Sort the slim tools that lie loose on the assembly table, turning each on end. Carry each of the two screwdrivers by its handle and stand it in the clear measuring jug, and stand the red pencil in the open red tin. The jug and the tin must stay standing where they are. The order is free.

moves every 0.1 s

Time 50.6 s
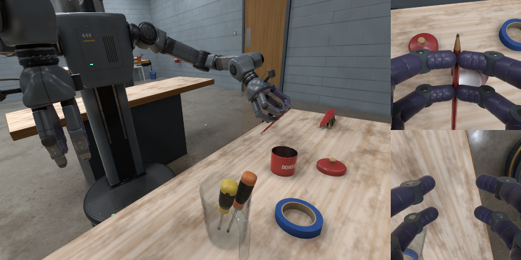C523 R428543346500600500450500587047t522467676i522533676m478533676r478466676e327475378 L573561414544560433417500445000t522510655i522491656m478490656r478509656e510520559

L510491457481503488500
L509493461486502491500
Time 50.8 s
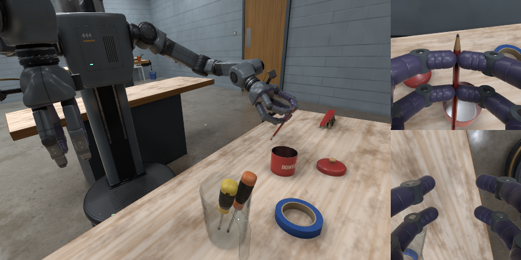C523 R428543346500600500450500587047t522467676i522533676m478533676r478466676e327475378 L575558404547546424415500447000t522510655i522491656m478490656r478509656e509526554

L507495469492501494500
L505497478496500497500
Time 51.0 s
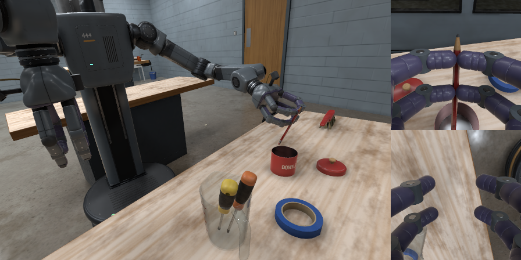C523 R428543346500600500450500587047t522467676i522533676m478533676r478466676e327475378 L577556397548539421415500448000t522510655i522491656m478490656r478509656e508529549

L503499488
hold
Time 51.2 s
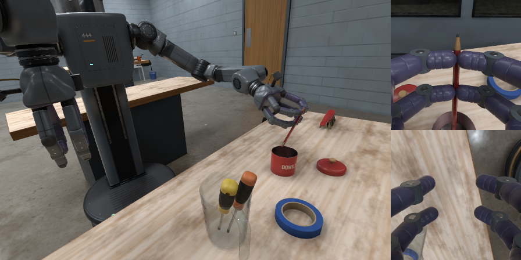C523 R428543346500600500450500587047t522467676i522533676m478533676r478466676e327475378 L577556394548537421415500448000t522510655i522491656m478490656r478509656e508531546

hold
hold
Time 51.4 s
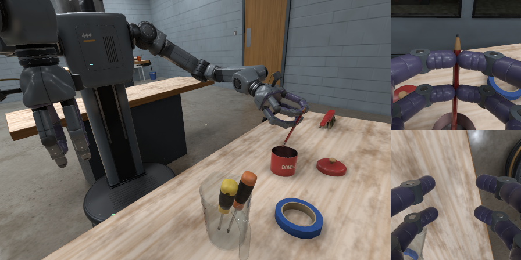C523 R428543346500600500450500587047t522467676i522533676m478533676r478466676e327475378 L578556394548537421415500448000t522510655i522491656m478490656r478509656e508531546

L500510500
L500521500
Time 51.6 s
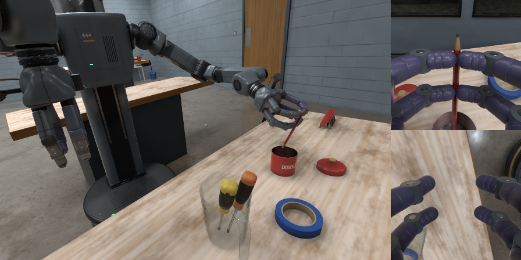C523 R428543346500600500450500587047t522467676i522533676m478533676r478466676e327475378 L578559394548537421415500448000t522510655i522491656m478490656r478509656e507531545

L499531500
L499536500
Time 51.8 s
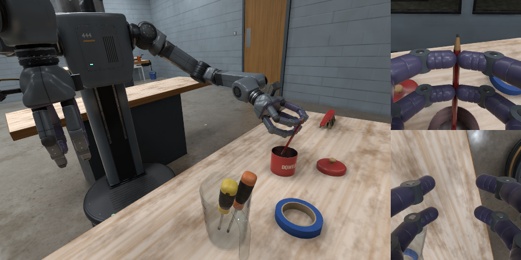C523 R428543346500600500450500587047t522467676i522533676m478533676r478466676e327475378 L577566394548537421415500448000t522510655i522491656m478490656r478509656e506533545

L499536500
L500530500
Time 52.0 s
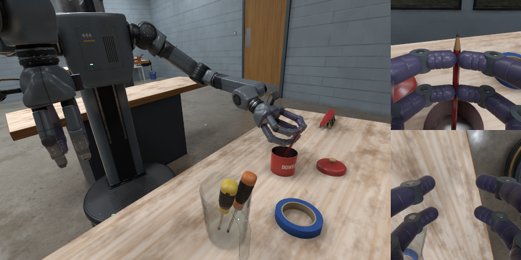C523 R428543346500600500450500587047t522467676i522533676m478533676r478466676e327475378 L577574394548537421415500448000t522510655i522491656m478490656r478509656e505535544

L500522500
L500514500
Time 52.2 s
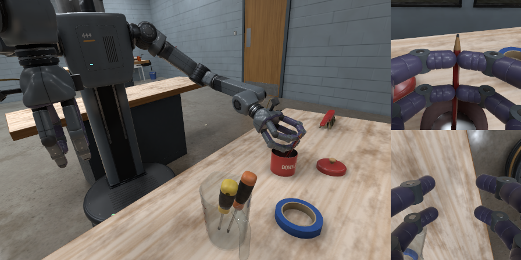C523 R428543346500600500450500587047t522467676i522533676m478533676r478466676e327475378 L578578394549537421415500448000t522510655i522491656m478490656r478509656e504536543

L499507500
L499502501501500500500
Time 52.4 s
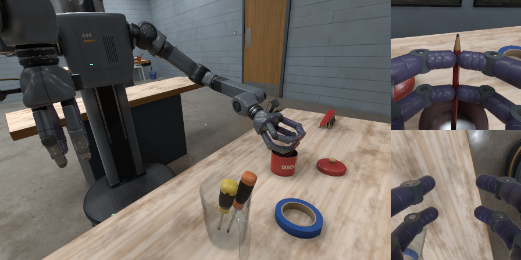C523 R428543346500600500450500587047t522467676i522533676m478533676r478466676e327475378 L577579394549537421415500448000t522510655i522491656m478490656r478509656e504536542

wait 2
Lt500497498i500507496m500508496r500492496
L500501500t500499500i500503499m500503499r500497499
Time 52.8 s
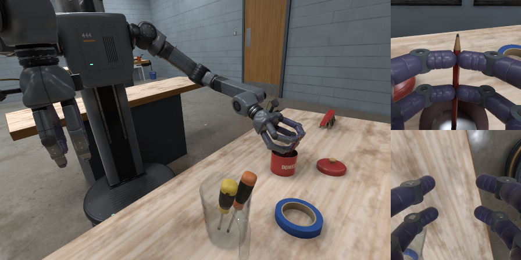C523 R428543346500600500450500587047t522467676i522533676m478533676r478466676e327475378 L577579394549538421415500448000t522510655i522491656m478490656r478509656e504536542

Lt500501500i500499500m500499500r500501500
Lt500502500i500498500m500498500r500502500
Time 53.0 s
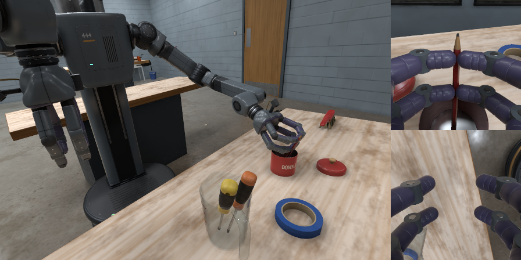C523 R428543346500600500450500587047t522467676i522533676m478533676r478466676e327475378 L577579394548538421415500448001t522510656i522490656m478490656r478510657e504536542

L500501500t500504500i500496500m500496500r500504500
Lt500505500i500495500m500495500r500505500
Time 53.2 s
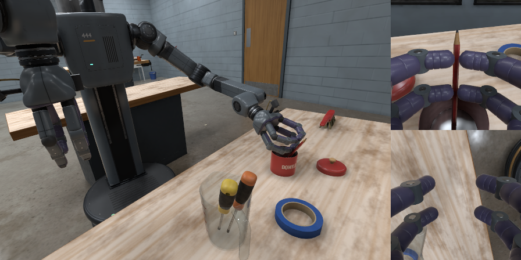C523 R428543346500600500450500587047t522467676i522533676m478533676r478466676e327475378 L577580394548538421415500448006t522513656i522488656m478488656r478512657e504536542

Lt500508500i500491500m500491500r500509500
Li500492500
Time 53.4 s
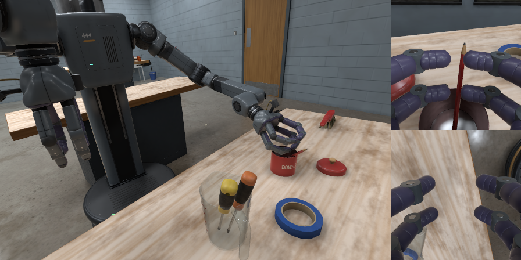C523 R428543346500600500450500587047t522467676i522533676m478533676r478466676e327475378 L577579394549538421415500448015t522518656i522483656m478483656r478517656e504536542

Lt500504500
hold
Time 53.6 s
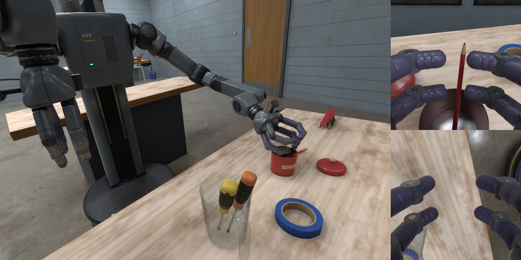C523 R428543346500600500450500587047t522467676i522533676m478533676r478466676e327475378 L577579394549538421415500448021t522520656i522480656m478480656r478520657e504536542

Lr500501499
hold
L499499501
L495497508
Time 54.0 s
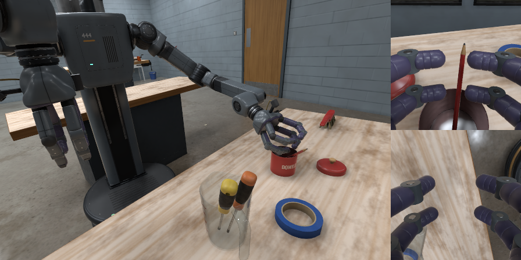C523 R428543346500600500450500587047t522467676i522533676m478533676r478466676e327475378 L577579394549538421415500448022t522520656i522479656m478480656r478521656e504536543

L489493517
L484486526
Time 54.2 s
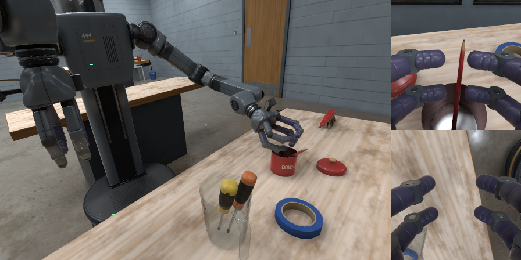C523 R428543346500600500450500587047t522467676i522533676m478533676r478466676e327475378 L575578397548538421415500448022t522520656i522479656m478480656r478521656e503536547

L481478531t500504500i500496499m500496499r500504500
L481470529t500511500i500489499m500489499r500511500
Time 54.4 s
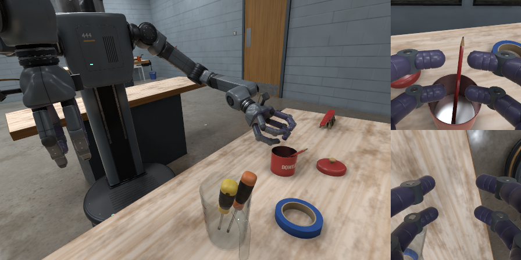C523 R428543346500600500450500587047t522467676i522533676m478533676r478466676e327475378 L571573404549538421415500448023t522521656i522479656m478479656r478521656e501535555

L483463526i500490500
L487461521500500501500m500493500e498486527
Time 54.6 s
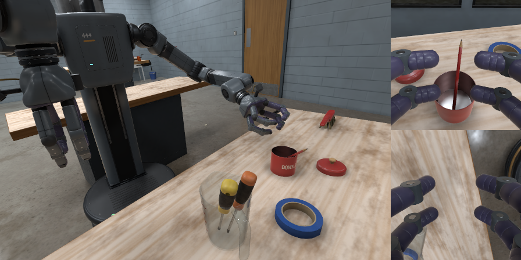C523 R428543346500600500450500587047t522467676i522533676m478533676r478466676e327475378 L567565410549538421415500448039t522530656i522471656m478471656r478529656e501532563

L490463516e500486520
L493471511e501487515
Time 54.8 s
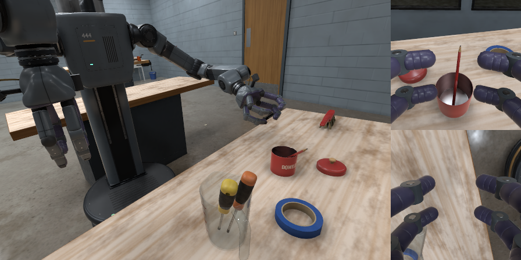C523 R428543346500600500450500587047t522467676i522533676m478533676r478466676e327475378 L565557414548538421415500448043t522531656i522469656m478469656r478531656e500529568

L495479507e502490510
L498490504e501495505
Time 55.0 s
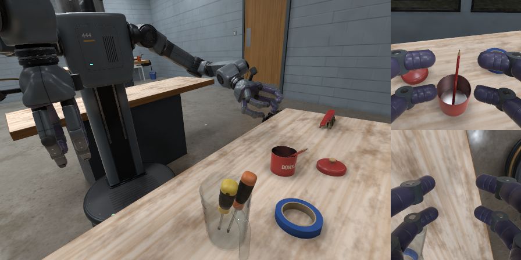C523 R428543346500600500450500587047t522467676i522533676m478533676r478466676e327475378 L564553416548538421415500448043t522532656i522469656m478469656r478532656e501527570

L500496501e500499501
hold
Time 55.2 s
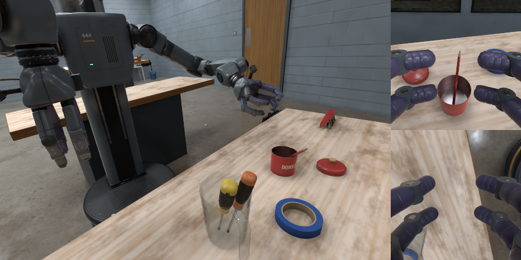C523 R428543346500600500450500587047t522467676i522533676m478533676r478466676e327475378 L564552416548538421415500448043t522532656i522469656m478469656r478532656e501526570

hold
hold
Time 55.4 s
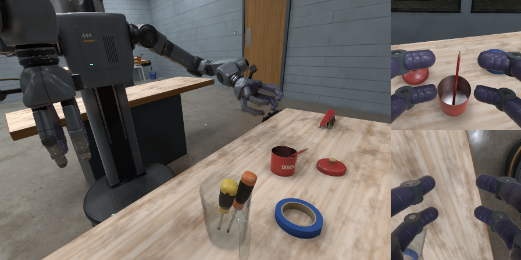C523 R428543346500600500450500587047t522467676i522533676m478533676r478466676e327475378 L564552416548538421415500448043t522532656i522469656m478469656r478532656e501527570

hold
hold
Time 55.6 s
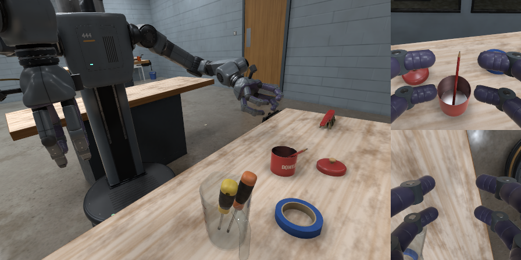C523 R428543346500600500450500587047t522467676i522533676m478533676r478466676e327475378 L564552416548538421415500448043t522532656i522469656m478469656r478532656e501527570

hold
hold
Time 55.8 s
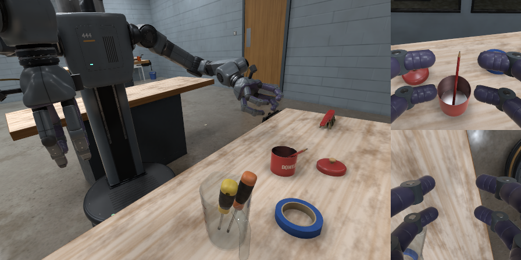C523 R428543346500600500450500587047t522467676i522533676m478533676r478466676e327475378 L564552416548538421415500448043t522532656i522469656m478469656r478532656e501527570

hold
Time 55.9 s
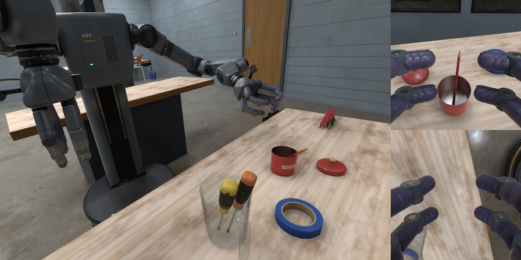C523 R428543346500600500450500587047t522467676i522533676m478533676r478466676e327475378 L564552416548538421415500448043t522532656i522469656m478469656r478532656e501527570

hold
hold
hold
hold
L500500500
done
